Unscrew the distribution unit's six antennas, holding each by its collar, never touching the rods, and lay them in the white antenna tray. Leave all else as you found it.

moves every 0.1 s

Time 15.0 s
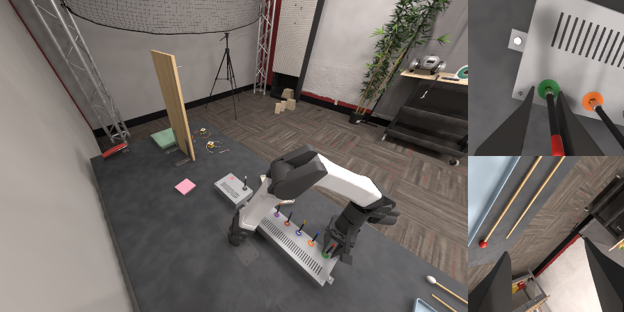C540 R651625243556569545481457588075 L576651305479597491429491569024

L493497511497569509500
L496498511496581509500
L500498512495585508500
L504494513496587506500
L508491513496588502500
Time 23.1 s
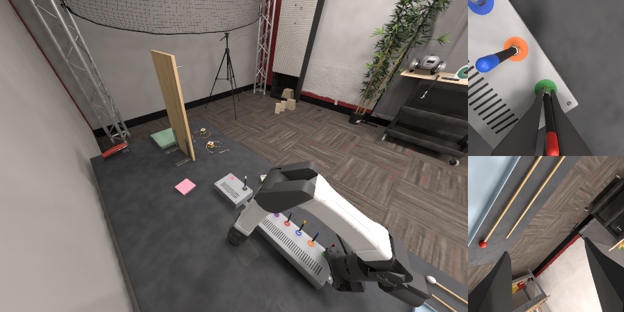C540 R651625243556569545481457588075 L577650308495596528600504503008

L484499495506411498500
L486501492507411499500
L489502490507410499500
L492502488506410498500
L496502487505410497500
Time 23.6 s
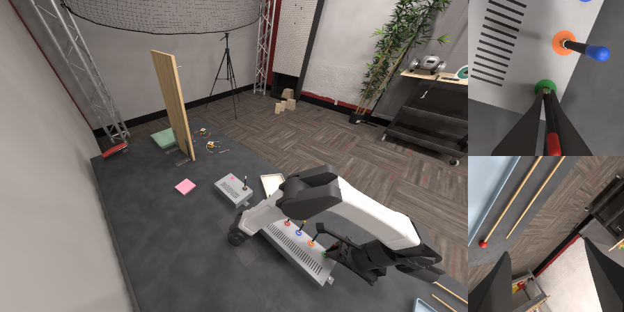C540 R651625243556569545481457588075 L576650307479596520563498577008

L501500487503411494500
L506499487502411493500
L509499487502411493500
L512501487503412492500
L511501490503424492500
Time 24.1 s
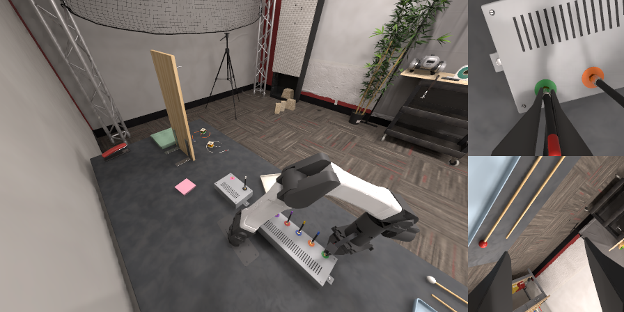C540 R651625243556569545481458588075 L576651306473596500472492596008

L510501493502440493500
L507500496501462494500
L505498499500481496516
L504497499
hold
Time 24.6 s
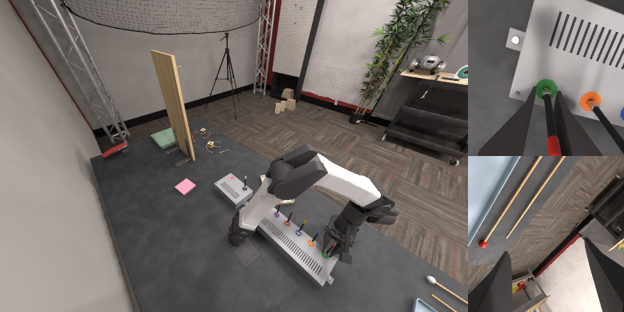C540 R651625243556569545481458588075 L576652306479597490426491566024

hold
L501497499499502498500
L495498502499519502500
L490498505499540507500
L491496509498561509500
L495496510496576509500
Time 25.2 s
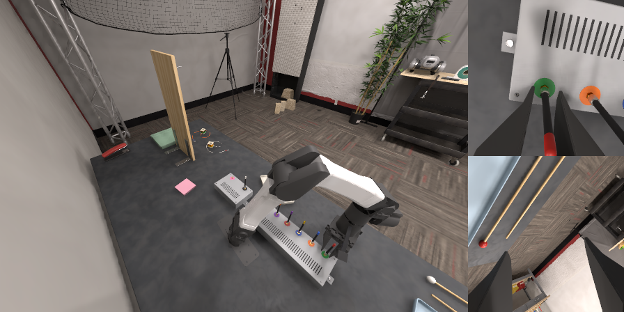C540 R651625243556569545481457588075 L576651306476597494440490580024

L499497511496584509500
L501495512495587508500
L506492512496588504500
L510490510497589501500
L512492509497589502500
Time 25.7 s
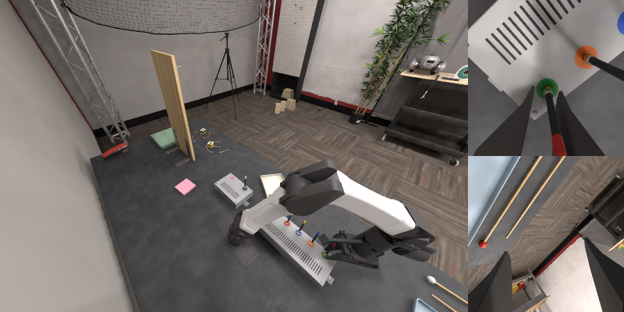C540 R651625243556569545481458588075 L576650306476596513527494596024

L514493507498589502500
L515495506498588502500
L516496504499588502500
L518496502499589501500
L519498499499589501500
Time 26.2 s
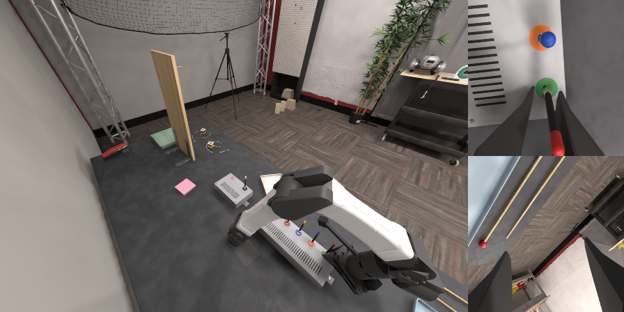C540 R651625243556569545481458588075 L577650307490596526594501533024

L518499498499590502500
L517500496499589502500
L513502496497576502500
L509502496496559502500
L505501498497537501500
